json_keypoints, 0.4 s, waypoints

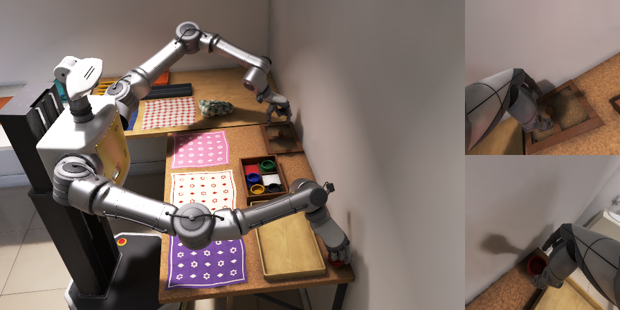R 874 -249 834, 21 12 -97, 53 -85 1, 40, tips 12 12 134, 16 89 136, 7 47 81, -11 43 71. L 702 371 894, -1 -1 -100, -97 -25 1, 36, tips 13 -15 134, 16 -86 135, 7 -47 80, -11 -44 71. Base. Camera 641 -988 1805, -8 78 -63, 100 8 -4
{"right": {"points": [849.4, -264.2, 950.9, 858.2, -223.9, 834.3, 890.2, -275.0, 834.6], "thumb": [12.2, 11.7, 133.8], "index": [16.2, 89.4, 135.6], "middle": [6.7, 47.0, 80.6], "ring": [-10.7, 43.4, 71.1]}, "left": {"points": [703.0, 372.1, 1014.1, 675.2, 364.4, 894.4, 729.1, 378.3, 893.9], "thumb": [12.7, -14.6, 134.1], "index": [16.5, -86.4, 135.2], "middle": [6.7, -46.6, 80.2], "ring": [-10.8, -43.7, 71.0]}, "base": [0.0, 0.0, 0.000]}

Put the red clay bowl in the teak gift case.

{"right": {"points": [849.7, -263.3, 948.2, 858.5, -223.0, 831.6, 890.5, -274.1, 831.9], "thumb": [12.7, 11.7, 133.8], "index": [16.2, 89.6, 135.6], "middle": [6.7, 47.0, 80.7], "ring": [-10.7, 42.7, 71.7]}, "left": {"points": [715.7, 397.0, 1007.6, 688.1, 390.0, 887.7, 742.4, 404.2, 887.5], "thumb": [13.3, -14.6, 134.2], "index": [16.5, -86.6, 135.3], "middle": [6.7, -46.6, 80.3], "ring": [-10.8, -43.5, 70.6]}}
